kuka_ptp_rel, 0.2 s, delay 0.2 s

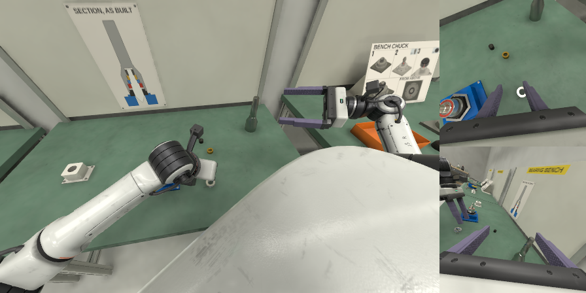R joints -38 36 73 103 -55 77 -79, 325 -522 1027, 87 46 -17, 49 -83 27, 128. L joints 62 -4 -78 99 -138 83 42, 389 -198 867, 31 -41 -86, -79 -61 0, 57. Torso joints 332. Base. Camera 130 -52 1301, 52 -45 -73, -65 -76 0

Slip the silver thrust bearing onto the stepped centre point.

R: PTP_REL {A1 0.02, A2 0.01, A3 0.00, A4 -0.10, A5 0.03, A6 0.05, A7 -0.06}
L: PTP_REL {A1 -0.19, A2 -0.36, A3 -0.36, A4 0.04, A5 -0.36, A6 0.12, A7 0.46}
